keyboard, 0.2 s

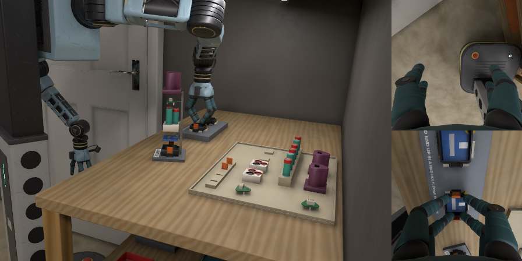R 30 300 1228, 0 100 0, 93 -1 -37, 22, tips 19 -19 131, 19 19 131, -19 14 129, -19 -12 129. L -475 636 1429, 0 100 0, 64 0 -77, 112, tips 19 66 131, 19 -66 131, -19 -66 131, -19 66 131. Base. Camera 1224, 1 27 96, 100 -5 0

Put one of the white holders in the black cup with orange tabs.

R> d12 r9 s24 z29 thumb 0 -14 0 index 0 14 0 middle 0 16 1 ring 0 -16 1
